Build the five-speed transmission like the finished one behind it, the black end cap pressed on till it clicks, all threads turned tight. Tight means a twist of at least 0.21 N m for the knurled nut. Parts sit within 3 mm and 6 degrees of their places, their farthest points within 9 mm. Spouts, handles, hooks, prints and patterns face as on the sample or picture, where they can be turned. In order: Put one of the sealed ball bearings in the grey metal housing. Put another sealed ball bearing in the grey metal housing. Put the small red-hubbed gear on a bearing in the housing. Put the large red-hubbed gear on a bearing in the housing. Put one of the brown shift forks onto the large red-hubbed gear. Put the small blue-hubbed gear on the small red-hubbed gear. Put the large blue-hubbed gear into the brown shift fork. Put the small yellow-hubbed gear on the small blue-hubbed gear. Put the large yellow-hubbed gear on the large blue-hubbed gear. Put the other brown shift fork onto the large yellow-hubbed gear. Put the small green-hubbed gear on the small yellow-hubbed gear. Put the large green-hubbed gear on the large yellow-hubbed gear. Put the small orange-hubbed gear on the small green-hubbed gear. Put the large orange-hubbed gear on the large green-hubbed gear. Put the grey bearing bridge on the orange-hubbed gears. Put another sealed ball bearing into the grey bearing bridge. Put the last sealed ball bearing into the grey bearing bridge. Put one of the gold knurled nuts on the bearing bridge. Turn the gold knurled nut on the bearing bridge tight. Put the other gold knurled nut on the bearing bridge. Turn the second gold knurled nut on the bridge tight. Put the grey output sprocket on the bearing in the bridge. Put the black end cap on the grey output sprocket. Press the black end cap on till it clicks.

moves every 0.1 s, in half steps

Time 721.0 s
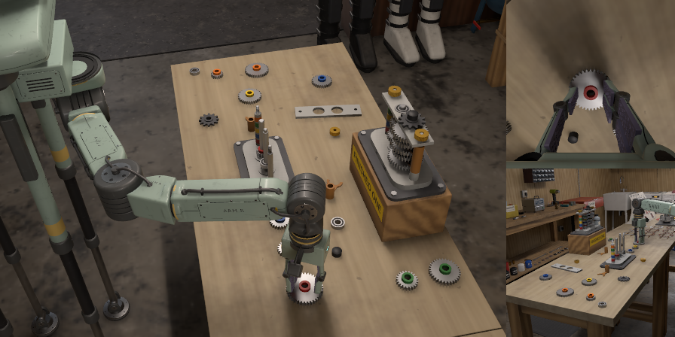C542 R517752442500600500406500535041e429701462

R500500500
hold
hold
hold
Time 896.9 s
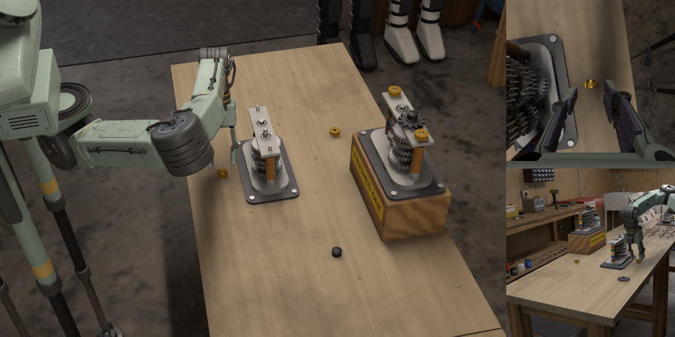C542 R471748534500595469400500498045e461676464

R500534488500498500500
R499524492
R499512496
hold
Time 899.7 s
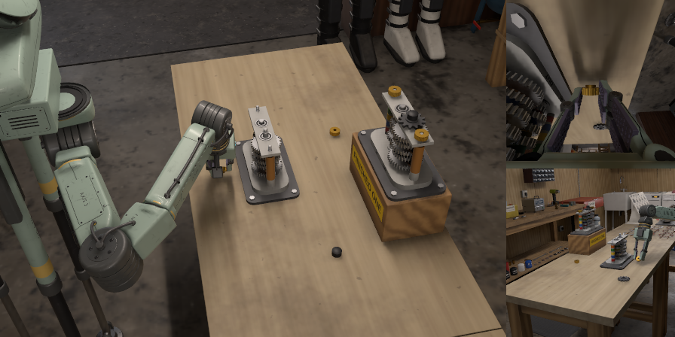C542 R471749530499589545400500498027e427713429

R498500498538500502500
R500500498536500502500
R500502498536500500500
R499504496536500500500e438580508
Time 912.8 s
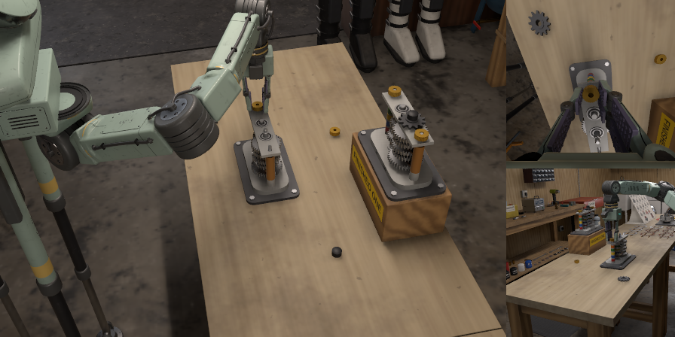C542 R495720555500600500600500504026e463671471

R500502502502498500508
hold
hold
R500498498500492500500
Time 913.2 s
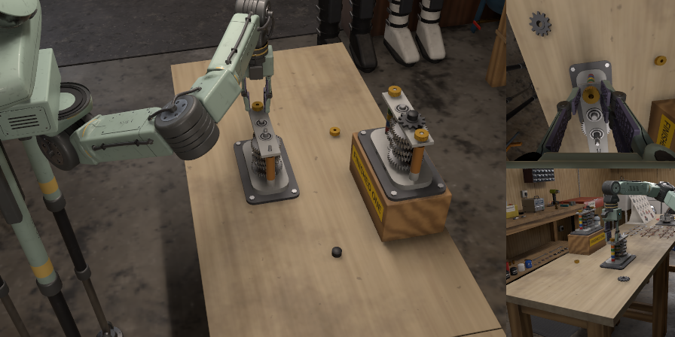C542 R495720555500600501600500505034e463671471

R500498500500456500500
R500500500500414500500
R500502500500392500500
R500500500500388498500e517538505
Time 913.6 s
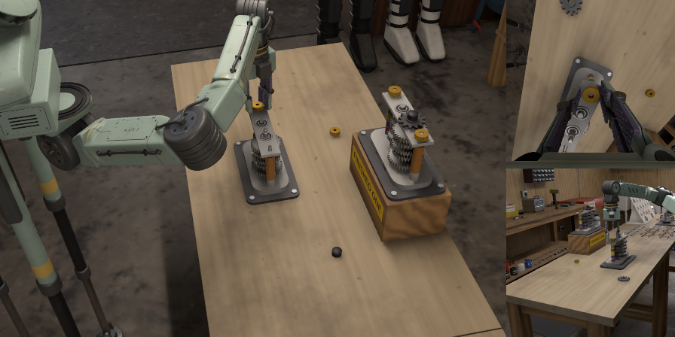C542 R495720555500600501579500562034e466678471

R500500500498388498500
R500500500498388500500e504506503
R500502500500386500500e502502502
R500498500500390500500e498494500
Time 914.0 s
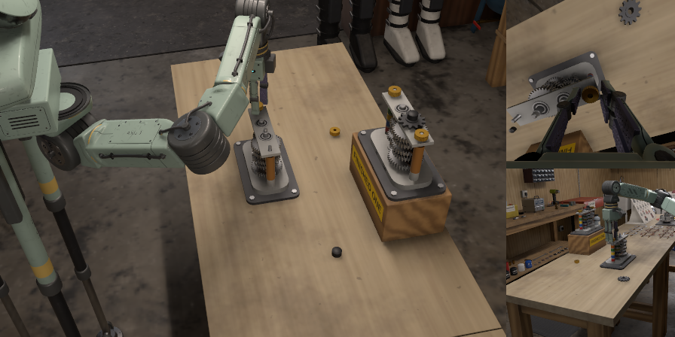C542 R495720555500600500510500600034e468681472

R500500500500386500500e500500500
R500500500500386500500e502502502
R500502500500386500500e498496500
R500500500500388498500
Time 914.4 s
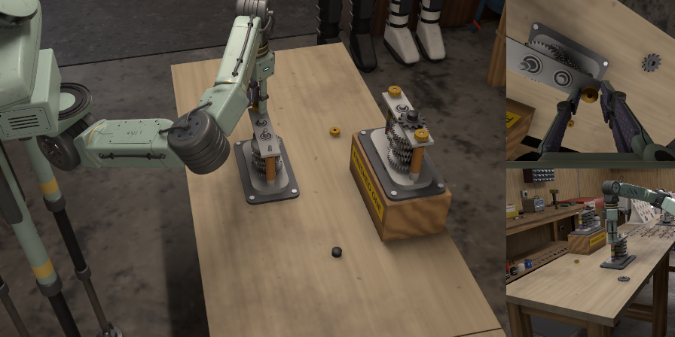C542 R495720555500600500434500575034e468681472

R500498500500390498500e498496500
R500500500500386500500e500500500
R500500500500388500500e498494500
R500502500500388500500e500500500
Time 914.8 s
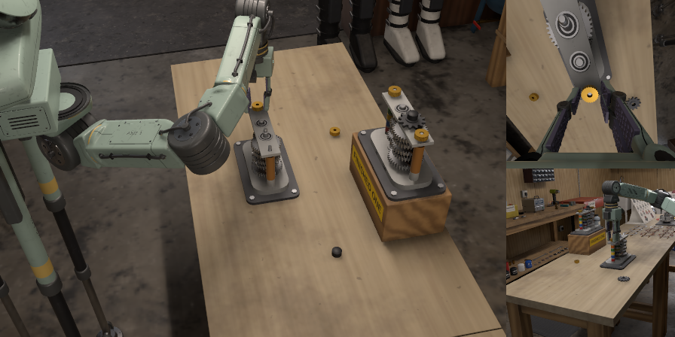C542 R495720555500600500400500504034e468681472

R500500500500386500500e502502502
R500500500500386500500e500498500
R500500500500388498500e502504500
R500500500500386498500e498496500
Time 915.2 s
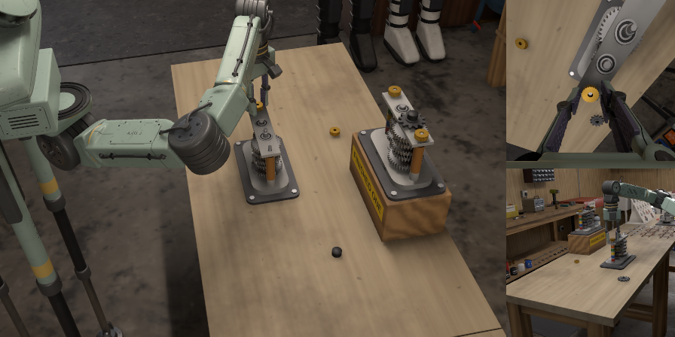C542 R495720555500600500429500430034e468681472

R500500500500388500500e500502500
R500498500500388500500e498496500
R500500500500386500500e500500500
R500500500500388498500e502504500
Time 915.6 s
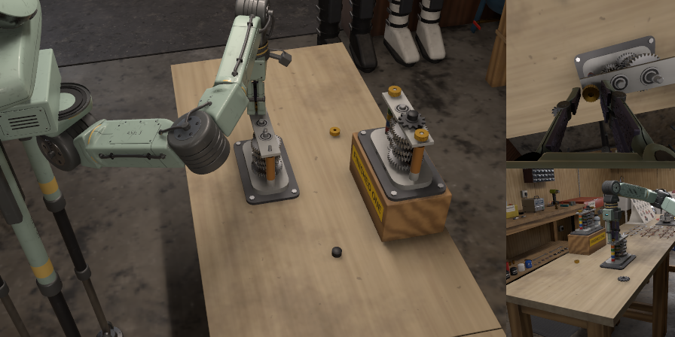C542 R495720555500600500504500400034e468681472

R500500500500386500500e500498500
R500500500500390500500e502506500
R500500500500390500500e510524504
R500502500500394500500
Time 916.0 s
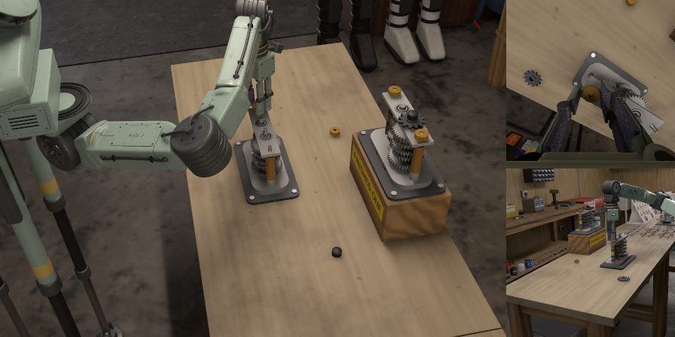C542 R495720555500600500574500433034e469683472

R500500500500432500500e508520503
R500500500500474500500
hold
R500500500500500500482
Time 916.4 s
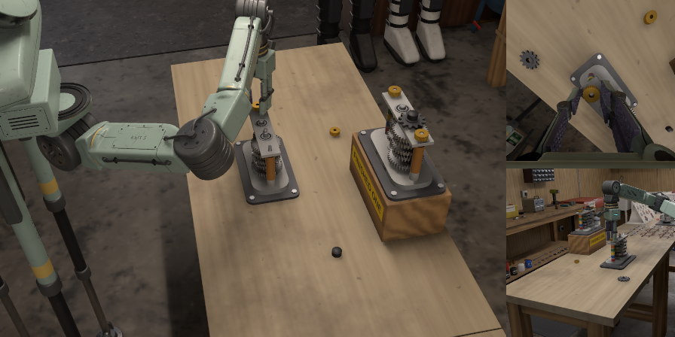C542 R495720555500600500586500450034e470686473

hold
hold
hold
hold
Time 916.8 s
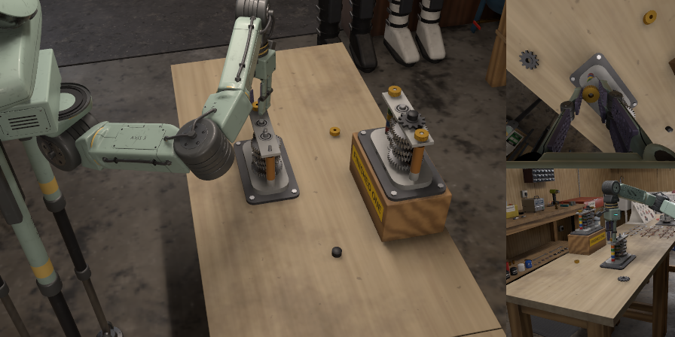C542 R495720555500600500586500450027e470686473

hold
R500500500500508500500
R500500500500546500500
R500500500500588500500e489472494
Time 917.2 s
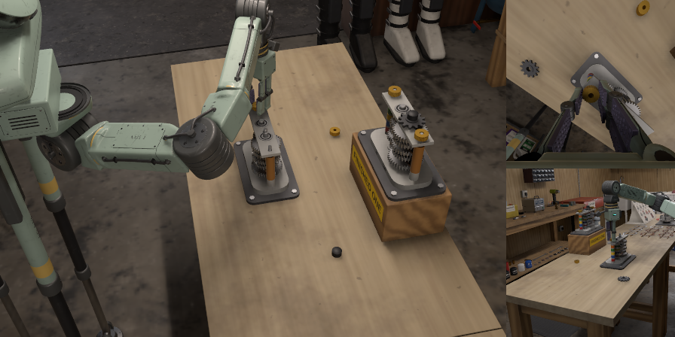C542 R495720555500600500573500432026e469685472

R498500500500608500500
R498500500500612500500e484460497
R498500500500612500500e482458497
R498500500500610500500e482458499
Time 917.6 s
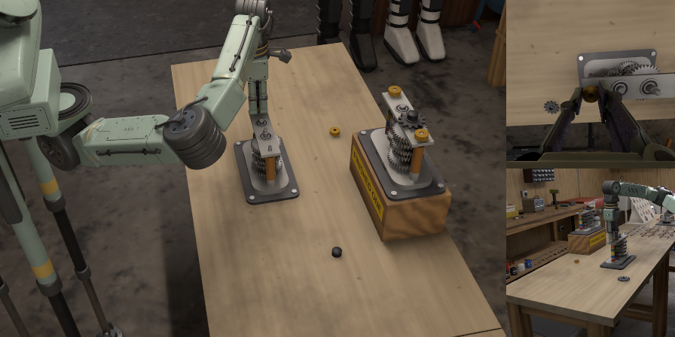C542 R495720555500600500500500400026e466677471

R498500500500612502500
R498500500500612502500e494486501
R498500500500612500500
R498500500500612500500e500500500
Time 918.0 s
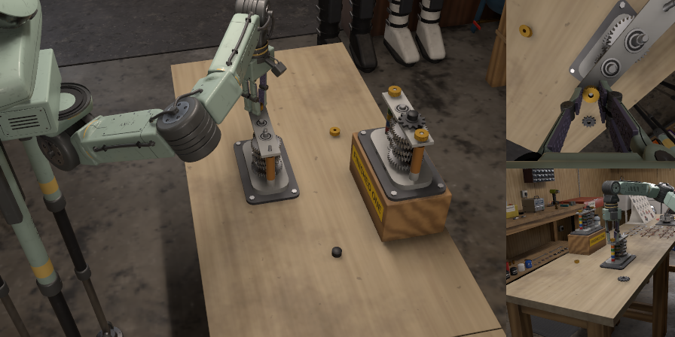C542 R495720555500600500427500431026e464672471

R498500500500612502500
R498500502502614502500e504508501
R498500502500616500500
R498500502500612500500e504506501
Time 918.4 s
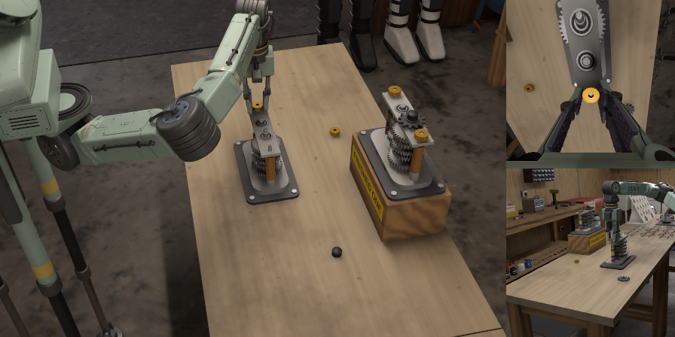C542 R495720555500600500400500507026e464672471

R498500502502614500500
R498500502502614500500e502508498
R498500502500612500500
R498500502500612502500e504506501
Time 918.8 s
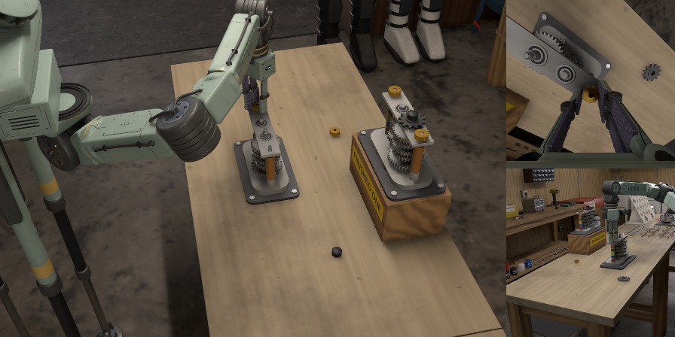C542 R495720555500600500437500578026e464672471

R498500502502614500500
R498498502502612500500e504508501
R498498502502612500500
R498498502502612502500e504508501
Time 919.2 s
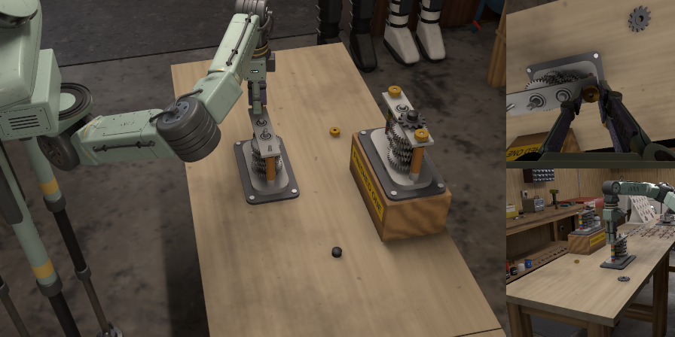C542 R495720555500600500514500599026e464672471

R498498502502612500500
R500498502502612500500e502504500
R500498502502614500500
R500498502502614500500e500500500
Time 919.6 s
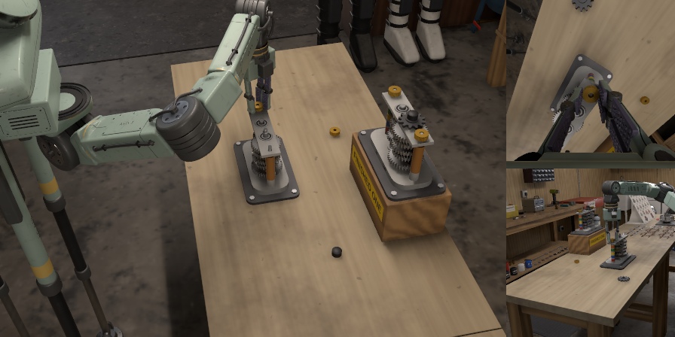C542 R495720555500600500582500557026e464672471

R500498502500614500500e500500500
R500498502500604500500
R500498502500566500500
R500498502500526500500
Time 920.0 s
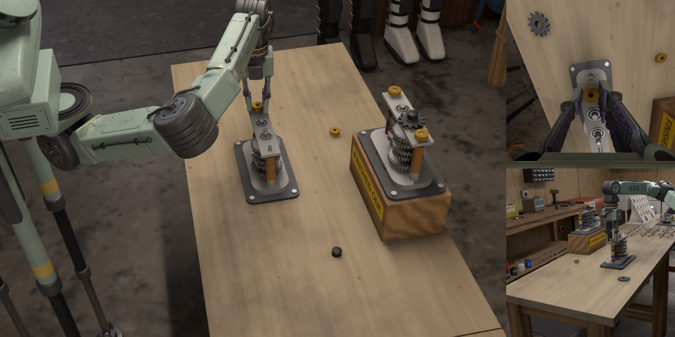C542 R495721555500600500600500500026e463670471

hold
hold
R500498500500500500510
R500498500500498500508
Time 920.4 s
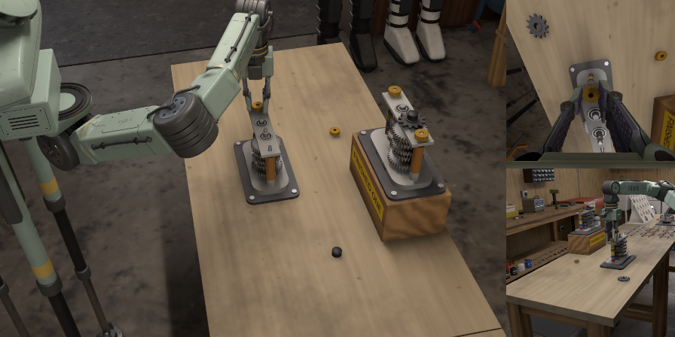C542 R495720555500600500600500499029e463670471

hold
R500500500
R500500500500492500500
R500500500500454500500
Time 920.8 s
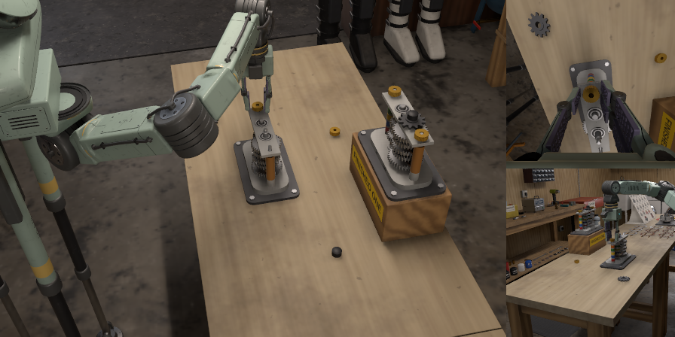C542 R495720555500600500600500505034e463670472

R500500500500414500500e514532498
R500502500500392500500
R500502500500388500500e516538499
R500500500500386500500
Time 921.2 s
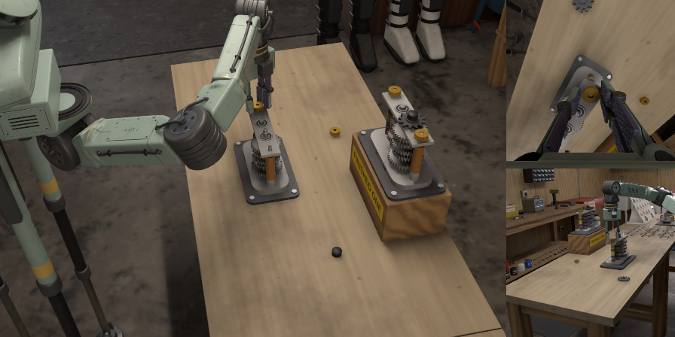C542 R495720555500600500569500573034e466678471

R500500500500386500500e512528502
R500500500500386500500e502506500
R500500500500386500500e502504500
R500498500500386500500e498494500
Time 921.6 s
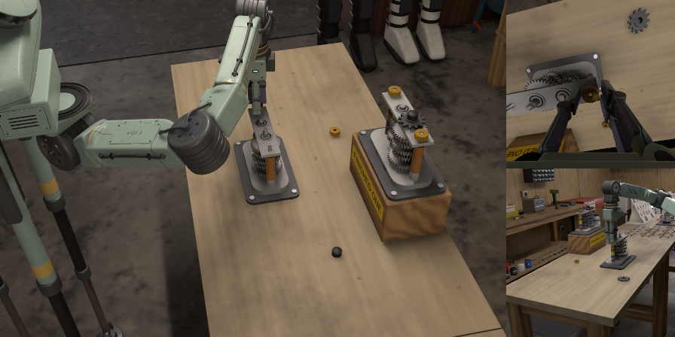C542 R494720555500600500492500600034e468681472

R500500500500386500500e500500500
R500500500500388498500e498496500
R500502500500388498500e500502500
R500500500500386500500e502504500
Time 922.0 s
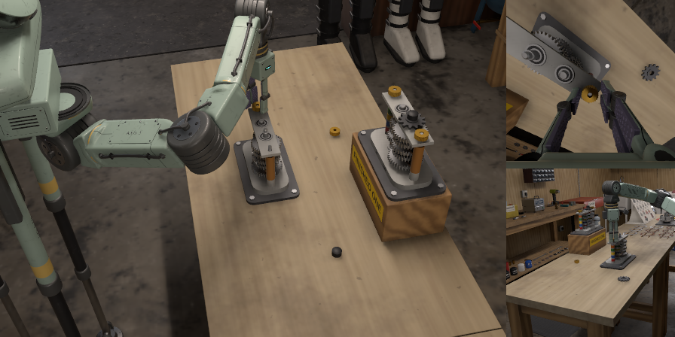C542 R495720555500600500422500562034e468681472

R500500500500386500500e500498500
R500500500500388500500e502504500
R500500500500384498500e498496500
R500500500500386500500e502502502
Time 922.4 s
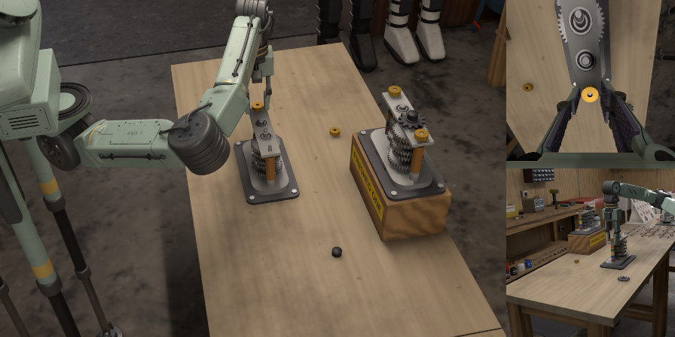C542 R495720555500600500401500485034e468681472

R500498500500386500500e500496502
R500500500500388500500e500500500
R500500500500388498500e502504500
R500500500500388498500e498496500
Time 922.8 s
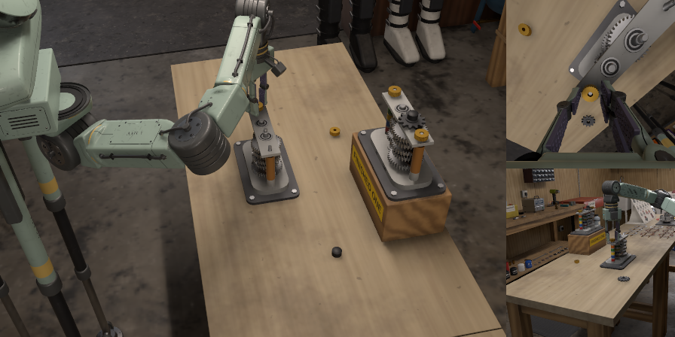C542 R495720555500600500444500417034e468682472

R500500500500386500500e502506500
R500500500500388500500e498496500
R500502500500388500500e500500500
R500500500500386498500e498496500
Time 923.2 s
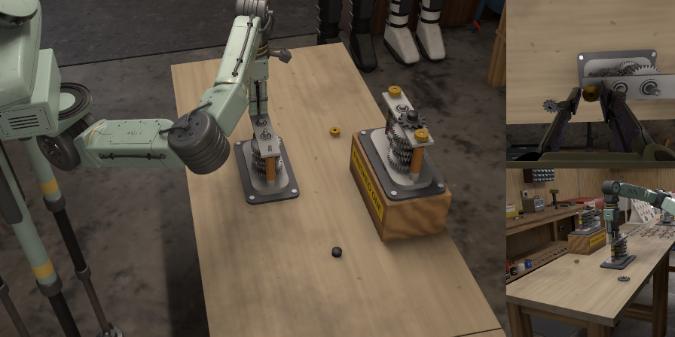C542 R495720555500600500522500402034e468681472

R500500500500388500500e500500500
R500500500500386500500e506512503
R500500500500392500500
R500500500500432500500
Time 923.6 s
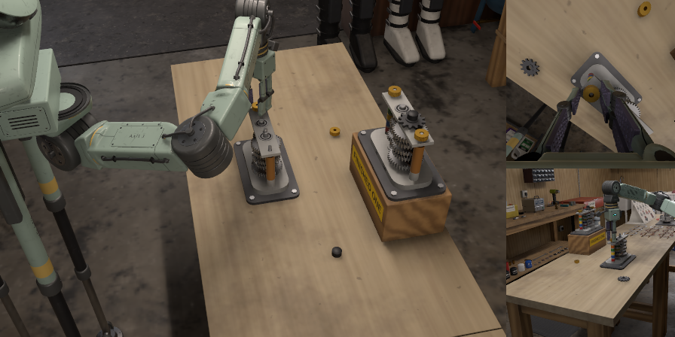C542 R495720555500600500584500446034e469684472

R500500500500474500500
hold
R500500500500500500482
hold
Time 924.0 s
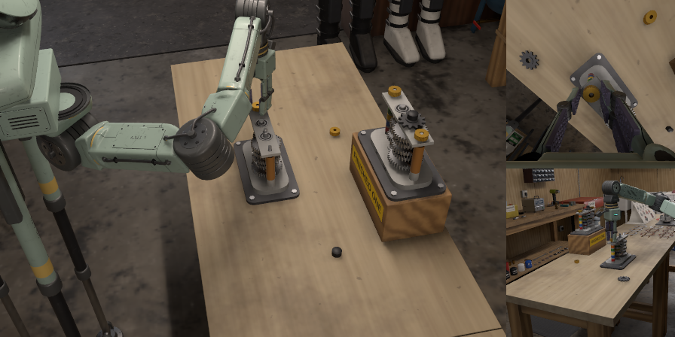C542 R495720555500600500586500450033e470686472

hold
hold
hold
hold
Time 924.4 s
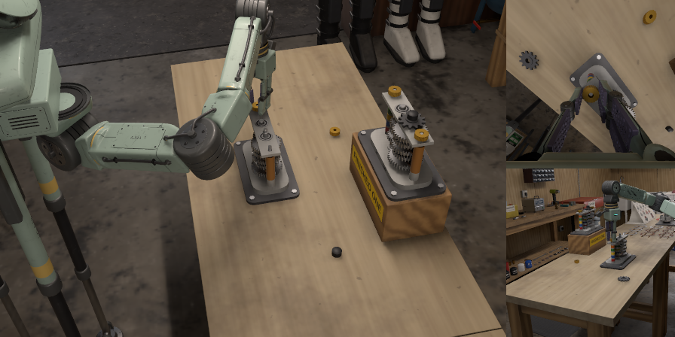C542 R495720555500600500586500449026e470686472

R498500500500508500500e496490497
R498500500500546500500e492480497
R498500500500588500500e488470496
R498500500500610500500
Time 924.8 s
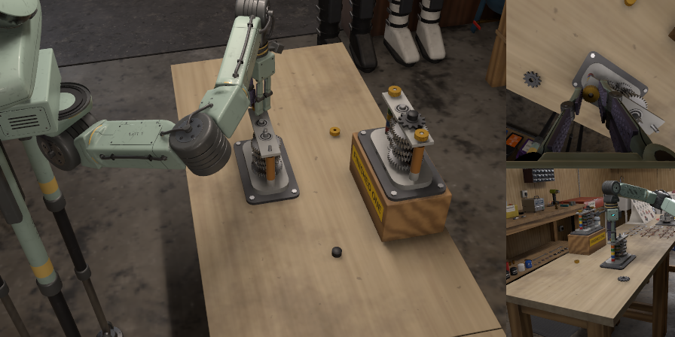C542 R495720555500600500558500419026e468682472

R498500500500614500500e484462497
R498500500500614502500e480456497
R498500500500614502500
R498500500500614500500
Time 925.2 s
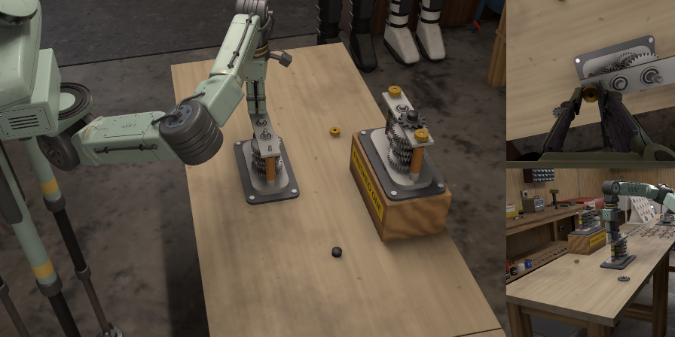C542 R495720555500600500481500402026e465674471

R498500500500614500500e494486501
R498500500500616502500e502502500
R498500502500614502500e502502500
R498500502500616500500e502504500
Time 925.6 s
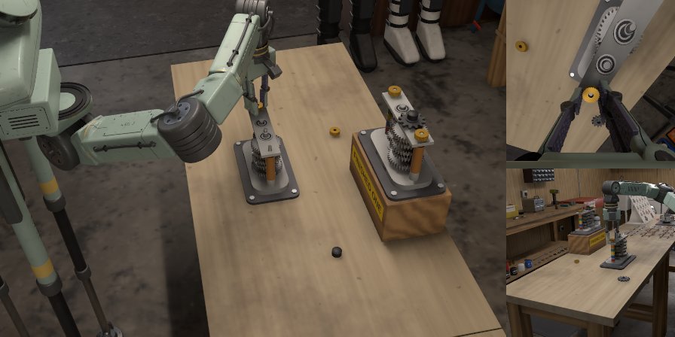C542 R495720555500600500415500448026e464673471

R498500502500614500500
R498498502502614502500e500502500
R498498502502616500500e500502498
R498498502502614500500e502506498
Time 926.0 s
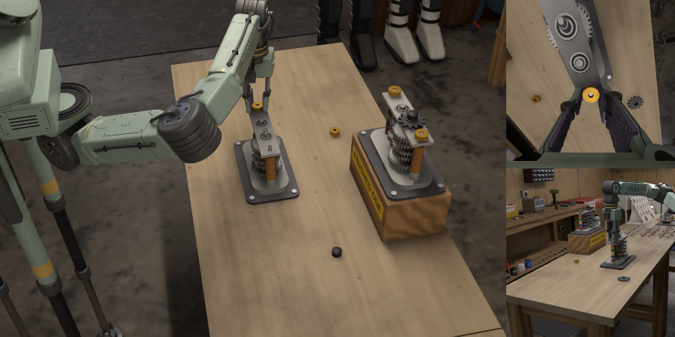C542 R495720555500600500404500527026e464673471

R498498502502614500500e500500500
R498498502500614500500e502504500
R498498502500614502500
R498498502502614500500e496490501
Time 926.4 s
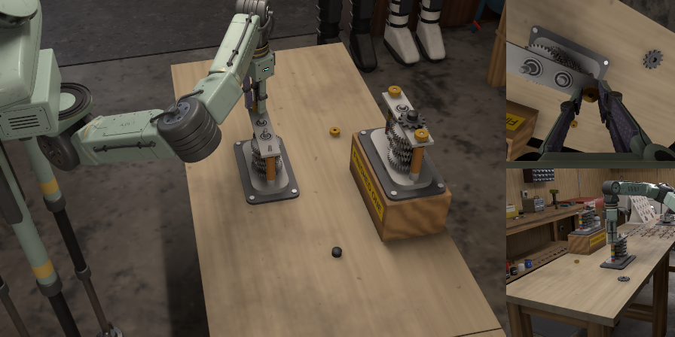C542 R495720555500600500455500589026e464673471

R498498502502614500500e500500500
R498498502502612500500e500500500
R498498502502612500500e502504500
R500498502502614500500e504510501
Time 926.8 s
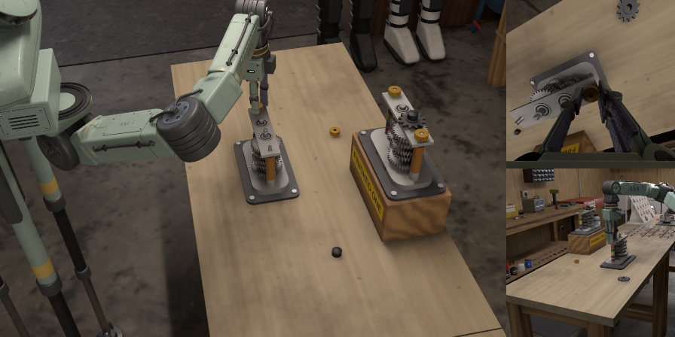C542 R495721555500600500534500594026e464672471

R500498502502612500500e502504500
R500498502502614500500
R500498502502614500500e498496500
R500498502500614500500
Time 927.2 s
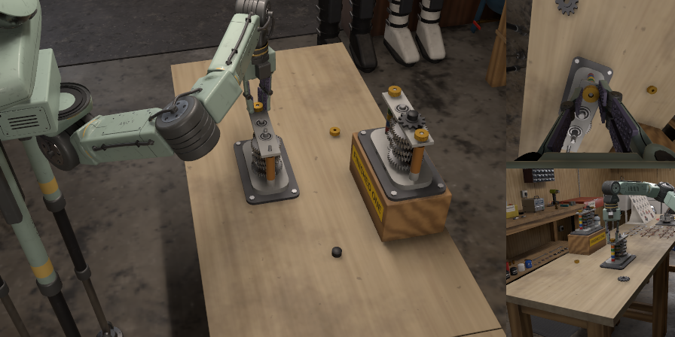C542 R495721555500600500592500538026e464672471

R500498502500608500500
R500498502500568500500
hold
hold
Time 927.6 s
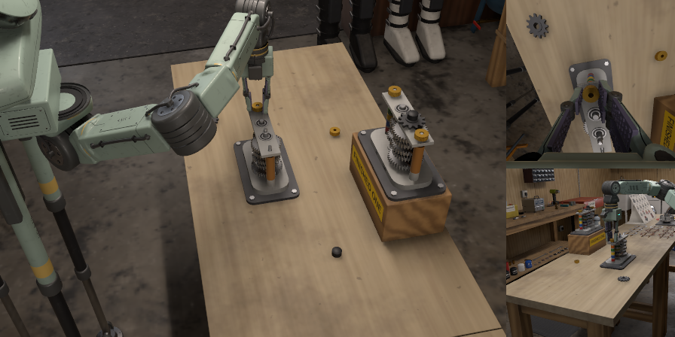C542 R495721555500600500600500499026e462669472

hold
R500498500500500500510
R500498500500500500508
hold
hold
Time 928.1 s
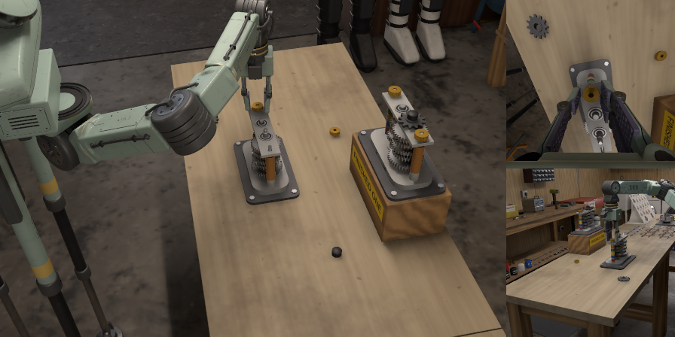C542 R495720555500600500600500499034e462668472

R500500500500474500500
R500500500500432500500
R500500500500398500500e519538497
R500500500500386500500
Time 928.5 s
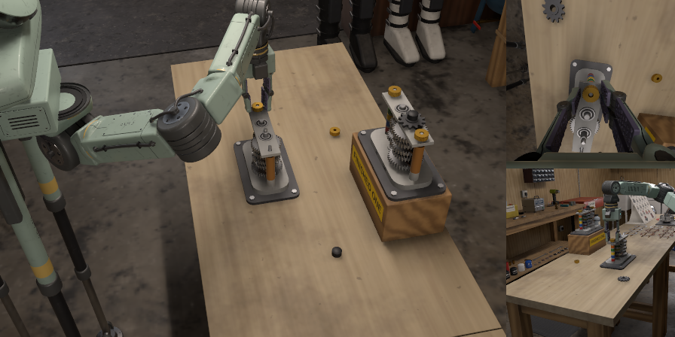C542 R495720555500600500591500540034e464674471

R500500500500388500500e516538501
R500502502500386500500
R500502500500386500500e513532504
R500500500500386500500e502506498
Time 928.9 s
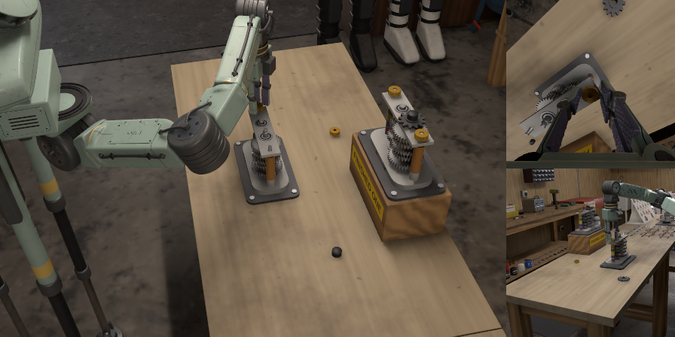C542 R495720555500600500533500594034e468682472

R500500500500388500500e502502500
R500498500500386498500e498494500
R500500500500386500500e500500500
R500500500500386500500e500500500
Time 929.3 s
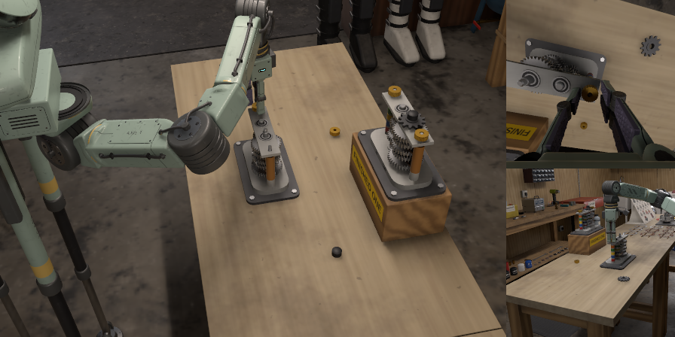C542 R495720555500600500454500589034e468681472

R500500500500388500500e500500500
R500500500500388498500e502506500
R500500500500386498500e498496500
R500500500500386500500e502502502
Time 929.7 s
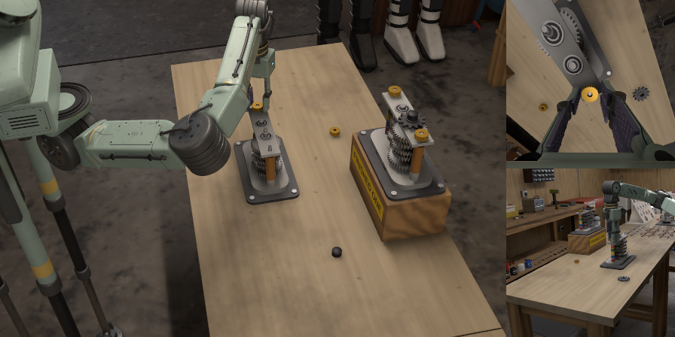C542 R495720555500600501404500526034e468681472

R500500500500388500500e498494500
R500500500500386500500e500500500
R500500500500386498500e500500500
R500500500500388498500e500500500
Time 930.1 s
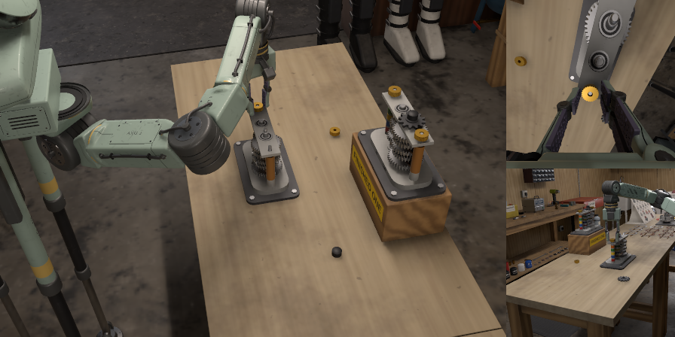C542 R495720555500600500414500448034e468681472

R500500500500386500500e502506500
R500500500500388500500e498496500
R500500500500388500500e502502502
R500498500500388498500e498496500
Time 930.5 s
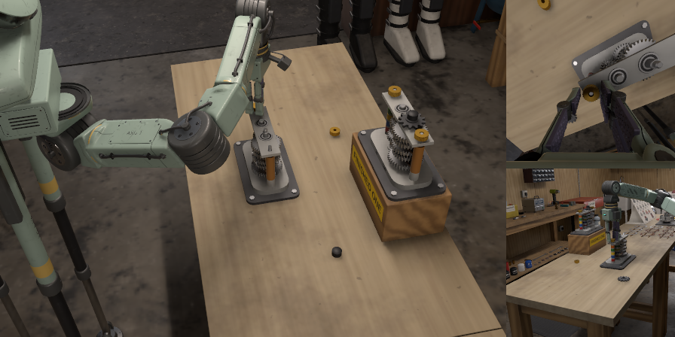C542 R495720555500600500479500402034e468681472

R500500500500384500500e500500500
R500500500500388500500e500500500
R500500500500386500500e500500500
R500500500500386498500e504510501
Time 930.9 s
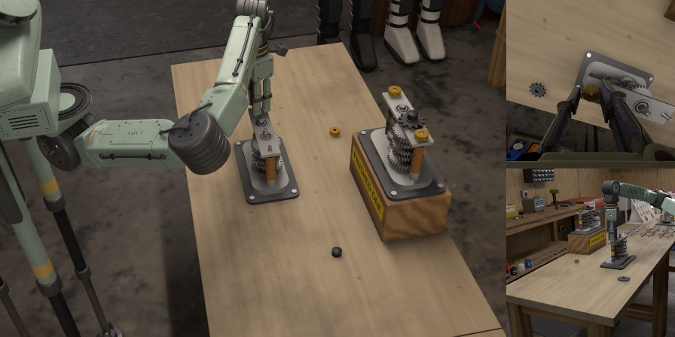C542 R495720555500600500558500419034e468681472

R500500500500412500500
R500502500500454500500
R500502500500488500500
hold
